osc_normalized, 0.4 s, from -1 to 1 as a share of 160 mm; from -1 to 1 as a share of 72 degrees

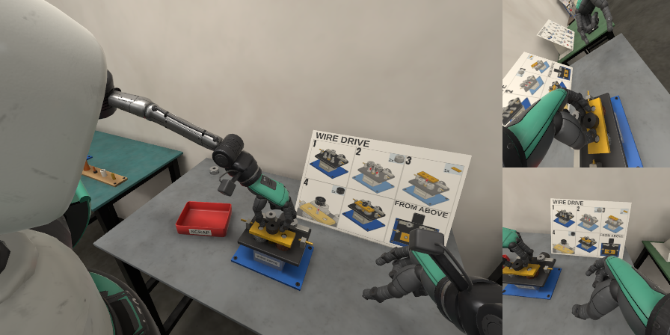R 454 -160 180, -8 56 -83, 99 14 0, 43, tips 15 7 125, 15 87 126, 6 44 75, -10 41 66, -21 39 60. L 448 85 137, 0 0 -100, -61 79 0, 34, tips 14 -22 124, 24 -72 125, 6 -71 125, -10 -40 65, -21 -39 59. Base. Camera 119 -194 569, 58 62 -52, 73 -69 -2

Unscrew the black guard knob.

[0.000, 0.000, 0.000, 0.000, 0.000, 0.000, 0.10, 0.000, 0.000, 0.000, 0.000, 0.000, 0.000, 0.000, 0.000, 0.000, 0.000, 0.000, 0.000, 0.000, 0.000, 0.000, 0.009, 0.004, -0.002, -0.003, -0.006, -0.438, 0.29, 0.000, 0.000, 0.000, 0.000, 0.000, 0.000, 0.000, 0.000, 0.000, 0.000, 0.000, 0.006, 0.000, 0.000, 0.000, 0.000, 0.000, 0.000]
